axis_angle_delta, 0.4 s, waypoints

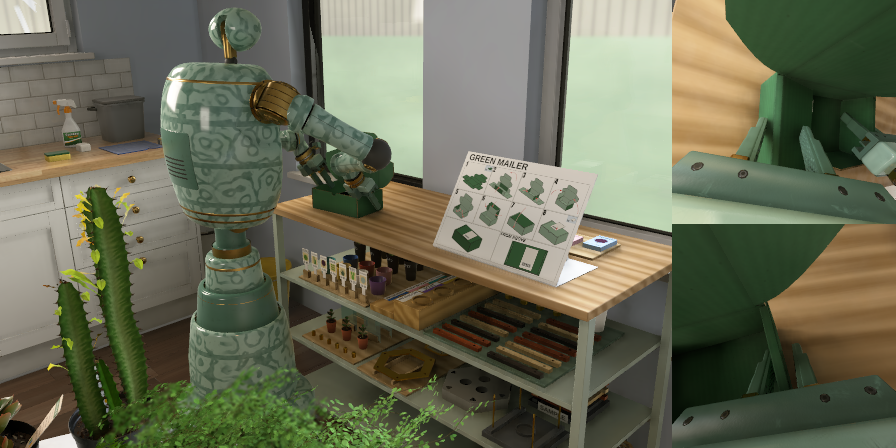R 498 -137 27, 57 -5 -82, 5 -99 10, 24. L 451 61 72, 43 -34 -84, -4 -93 36, 46. Base. Camera -993 -1754 677, 60 74 -31, 77 -64 -4

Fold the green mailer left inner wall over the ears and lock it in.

right position: 0.2 0.0 -0.9; rotation: -0.25 -0.86 -0.45 1.4
left position: 1.4 -0.3 -1.9; rotation: 0.83 -0.37 0.42 17.9; gripper: 4.1
base: 0.0 0.0 0.0
